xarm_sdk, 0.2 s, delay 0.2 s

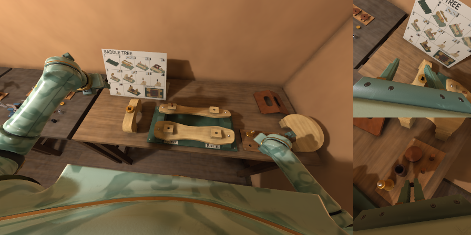R 368 -425 55, 40 -40 -82, -70 -71 0, 10. L 465 404 274, 58 23 -78, 37 -93 0, 66. Base. Camera 96 7 651, 54 6 -84, 11 -99 0
right.set_servo_cartesian([368.4, -425.2, 55.1, 179.8, -34.8, -44.5])
right.set_gripper_position(81)
left.set_servo_cartesian([465.1, 403.8, 273.9, 180.0, -38.3, 21.7])
left.set_gripper_position(509)
base.move(0.0, 0.0, 0.0)

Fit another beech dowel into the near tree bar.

right.set_servo_cartesian([371.9, -346.9, 115.6, 179.8, -34.9, -33.0])
right.set_gripper_position(0)
left.set_servo_cartesian([465.0, 403.9, 273.8, 179.9, -38.3, 21.7])
base.move(-0.1, 0.0, 0.0)
